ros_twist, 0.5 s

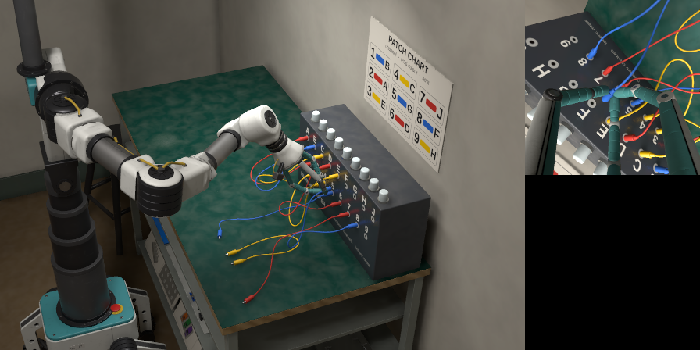R 660 -399 198, 58 -12 -80, -19 94 -27, 5, tips 0 -12 199, 5 5 198, -5 7 198. Base. Camera -79 -1931 1489, 28 76 -59, 94 -35 0

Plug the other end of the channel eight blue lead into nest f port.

twist: {linear: {x: 0.014, y: 0.001, z: 0.000}, angular: {x: 0.00, y: 0.00, z: -0.01}}
gripper: {position: 0.003}
thumb: {thumb_x: 0.000, thumb_y: 0.000, thumb_z: 0.000}
index: {index_x: 0.000, index_y: 0.000, index_z: 0.000}
middle: {middle_x: 0.000, middle_y: 0.000, middle_z: 0.000}
cmd_vel: {linear: {x: 0.000, y: 0.000}, angular: {z: 0.000}}
